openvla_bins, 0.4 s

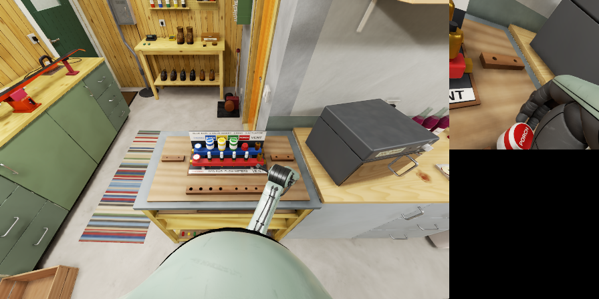R 279 174 823, 0 66 75, 76 -49 43, 42, tips 19 24 148, 30 85 150, 8 86 150, -13 48 79. Base. Head 7 49. Camera 1680, 0 -66 -75

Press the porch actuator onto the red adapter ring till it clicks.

128 130 130 128 128 128 51 128 135 127 128 123 127 128 124 127 128 128 128 128 128 128 128 128
